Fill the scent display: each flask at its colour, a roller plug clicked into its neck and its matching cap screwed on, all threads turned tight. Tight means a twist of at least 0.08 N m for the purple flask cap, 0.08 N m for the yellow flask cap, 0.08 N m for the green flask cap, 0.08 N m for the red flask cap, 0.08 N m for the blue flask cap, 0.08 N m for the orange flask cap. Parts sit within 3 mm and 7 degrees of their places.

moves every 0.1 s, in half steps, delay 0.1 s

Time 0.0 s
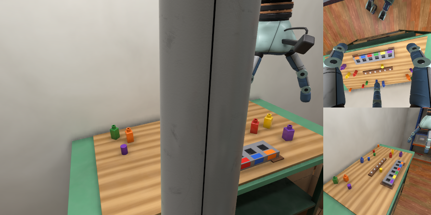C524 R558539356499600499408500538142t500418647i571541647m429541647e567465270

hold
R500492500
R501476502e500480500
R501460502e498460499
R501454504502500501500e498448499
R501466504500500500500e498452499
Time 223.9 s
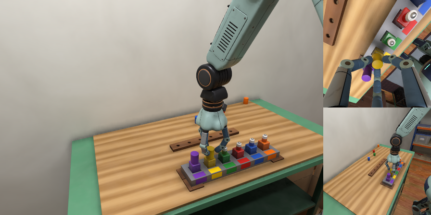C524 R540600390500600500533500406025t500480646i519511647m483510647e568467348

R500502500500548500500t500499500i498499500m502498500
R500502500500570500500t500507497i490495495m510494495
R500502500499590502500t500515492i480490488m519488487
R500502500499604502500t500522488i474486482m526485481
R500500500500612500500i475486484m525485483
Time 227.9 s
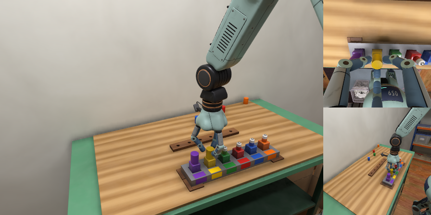C524 R540600390501600500600499504030t500477646i520512645m481511646e568467348

R500500500500392500500
R500500500500392500500m499501500
R500500500500392500500t500499500i501500500m498501500
R500500500500394500500t500498501i501501501
R500500500500392500500
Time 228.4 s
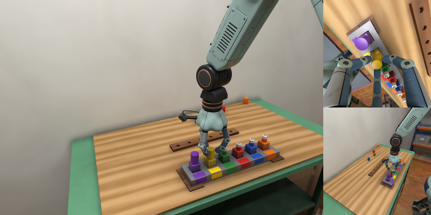C524 R540600390500600500550500587032t500476646i521512646m479512646e568467348

R500500500501392498500i501501501
R500500500501392498500t500499500m499500500
R500500500500392500500
R502500501500392500500
R500500500501392498500
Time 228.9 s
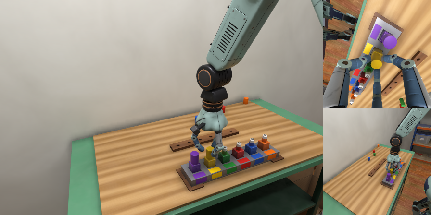C524 R540600390500600500453500588035t500475646i522513647m478512646e568467348

R500500500501392498500
R500500500501394498500
R500500500501392498500
R500500500500392500500
R500500500498392499500
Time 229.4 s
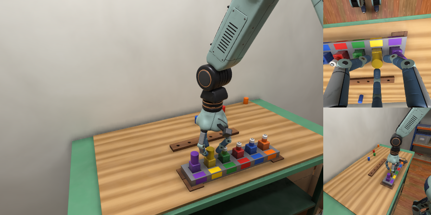C524 R540600390500600500400500507035t500475646i522513647m478512646e568467348

R500500500501392498500
R500500500501392498500
R500500500501400498500
R500500500500438500500
R500500500500476500500
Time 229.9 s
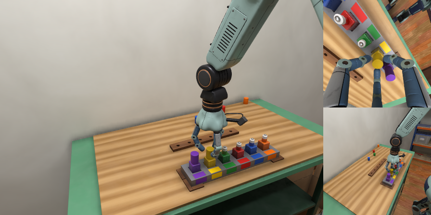C524 R540600390500600500431500428035t500475646i522513647m478512646e568467348

hold
hold
R500500500500504500500t500505500i495497500m504498500
R498500499500510500500
R498500499500518500500
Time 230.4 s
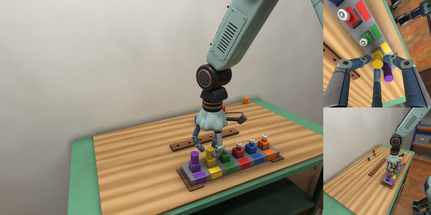C524 R540600390500600500430500429029t500478646i519511647m480511646e568467348

R500502500499528502500t500505500i495497500m504498500
R500502500499550502500t500505500i499499499m504498500
R500502500500572500500t500499500m501499500
R500502500500594500500t500507496i488494494m509494495
R500502500500608500500t500515492i478488488m518489489
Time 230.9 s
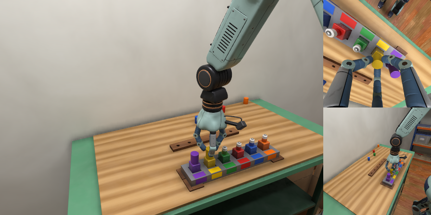C524 R540601390500600500403500476024t500480647i517509646m483510646e568467348

R500500500499614502500t500522488i472485482m524485483
R500500500499614502500i474486483
R500500500499616502500t500520490
R500500500500616500500m523486485
R500500500500614500500
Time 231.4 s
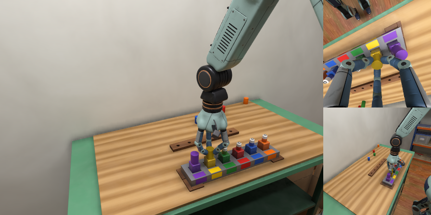C524 R540601390500600500433500574020t500482646i516508646m485510645e567467348

R500500500499614502500
R500500500499616502500
R500500500500616500500
R500500500500616500500
R500500500499614502500
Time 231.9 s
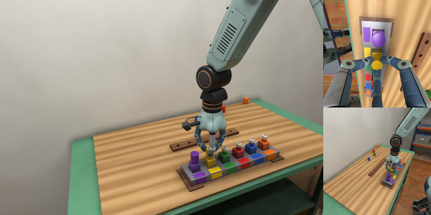C524 R540601390500600500534500594020t500482646i516508646m485510645e567467349

R500500500499604502500
R499500502500596500500t500514493i479492489m514487490
R499500502500594500500t500515493i476493488m514485490
R500500500500588500500t500518491i473493485m516482488
R500500500500568500500t500520490i471495484m518477485
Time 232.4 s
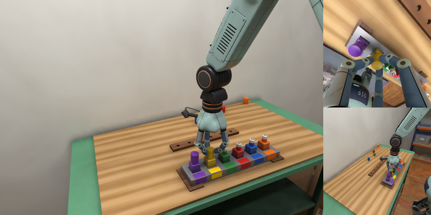C524 R540601390500600500595500531020t500482646i516502645m488515645e567467349

R501500498500544500500i472498485m517474484
R501500498500534500500i472501485m515472484
R500500500500486500500i475504488m514470484
Ri476507489m514468483
hold
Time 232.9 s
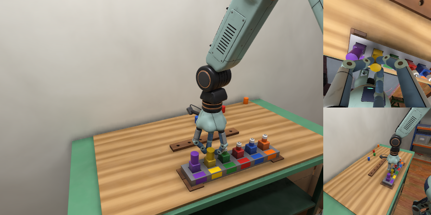C524 R540601390500600500598500521017t500484645i511500643m485516646e567467349

Ri478507490m516467482
hold
R501500498t500510495i489503496m513484492
R501498498t500501500i500499500m501500500
Rt500498500i502501500m498501500
R500498500t500496500i503503500m496501500
R500494500t500489500i511510501m489502500
